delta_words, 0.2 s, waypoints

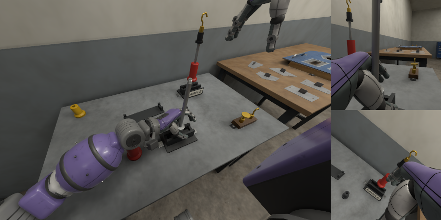R 224 84 343, 0 100 0, -48 0 88, 96, tips 15 -12 123, 21 106 124, 4 106 125, -13 107 122. L 90 354 249, 73 68 1, -41 45 -80, 56, tips 15 -11 125, 24 -82 125, 6 -82 125, -10 -41 69. Base. Camera 425, 0 72 70, 100 0 0

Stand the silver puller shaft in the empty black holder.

R right 0 L left 2 near 1 tipaway 0 open 1t500500500i500501500m500500500r500501497 B500500500
